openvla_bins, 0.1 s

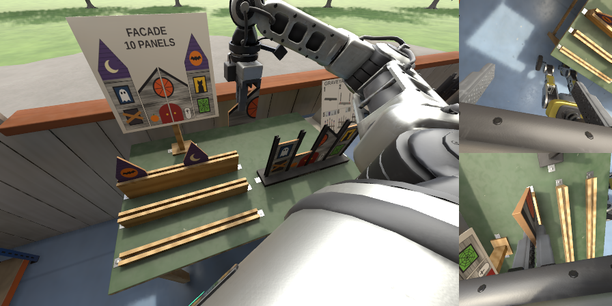R 33 -138 444, -1 68 73, 31 70 -65, 5. L -481 -14 0, 0 68 73, 80 -44 41, 110. Base. Head -37 47. Camera 550, 0 -68 -73

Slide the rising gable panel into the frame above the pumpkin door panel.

147 127 128 128 128 128 0 128 128 128 128 128 128 255 128 128 128 128 128
